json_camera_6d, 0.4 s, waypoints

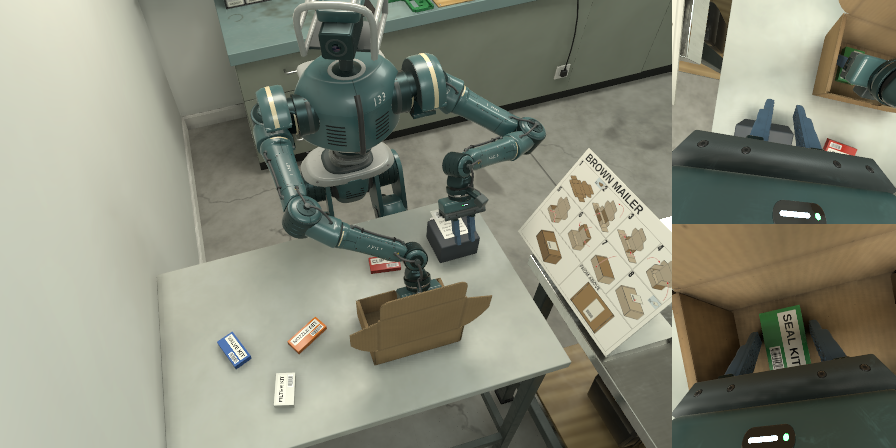R 236 274 1407, 19 92 33, -96 24 -12, 68. L 345 38 1418, 18 90 39, -96 24 -11, 28. Base. Camera 1284, -8 -65 -76
{"right": {"position": [0.236, 0.274, 1.407], "rotation": [0.188, 0.296, -0.936, -0.964, 0.239, -0.117], "gripper": 0.068}, "left": {"position": [0.345, 0.038, 1.418], "rotation": [0.198, 0.360, -0.912, -0.964, 0.242, -0.113], "gripper": 0.028}, "base": [0.000, 0.000, 0.000]}

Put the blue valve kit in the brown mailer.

{"right": {"position": [0.224, 0.206, 1.358], "rotation": [0.188, 0.296, -0.936, -0.964, 0.239, -0.118], "gripper": 0.067}, "left": {"position": [0.345, 0.038, 1.418], "rotation": [0.198, 0.360, -0.912, -0.964, 0.242, -0.113], "gripper": 0.028}, "base": [0.000, 0.000, 0.001]}
